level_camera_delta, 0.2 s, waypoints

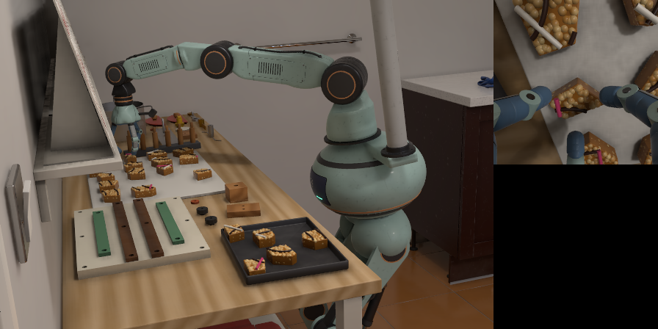R -417 511 2007, 0 100 1, -46 1 -89, 51, tips 0 -34 146, 29 17 146, -29 16 147. Base. Camera 1418, -2 28 96, 100 6 0

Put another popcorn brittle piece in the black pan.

R500519499499500501494t500502500i496498499m504498499 B500500500
